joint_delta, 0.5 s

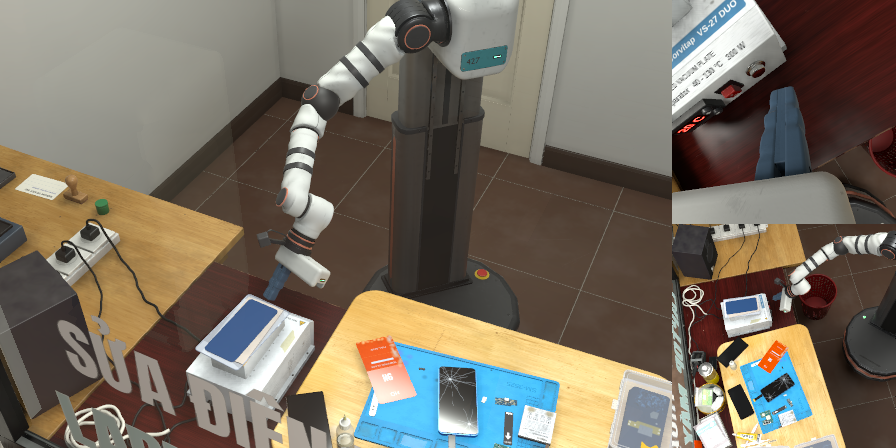R joints -6 56 61 -157 42 62, 358 -593 807, 29 -60 -74, -90 -43 0, 0. Torso joints 830. Camera 1647 -822 2098, -73 22 -64, 30 95 -2

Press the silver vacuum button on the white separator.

R505497491500493494501
